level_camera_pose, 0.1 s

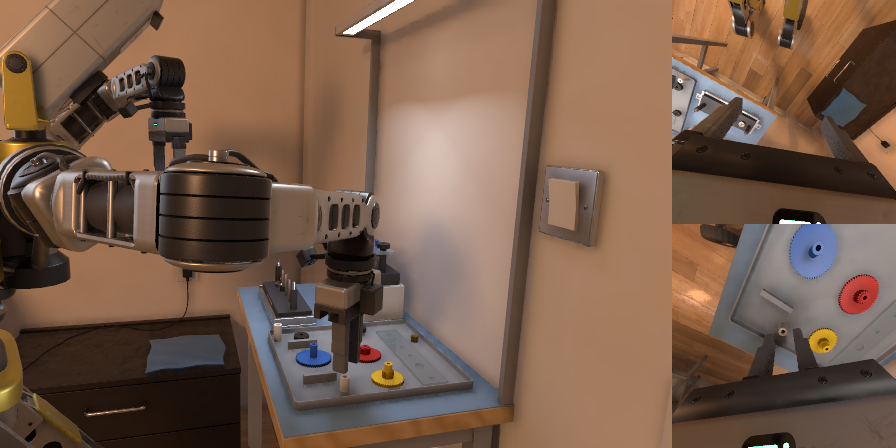R 25 315 655, 0 100 0, 48 0 87, 26. L -340 104 1020, 0 100 0, -60 0 80, 110. Base. Camera 1168, 1 18 98, 100 -3 0
R506579414500600500548500587026 L415526505500600500440500580110 B500500500

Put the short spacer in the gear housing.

R506581414
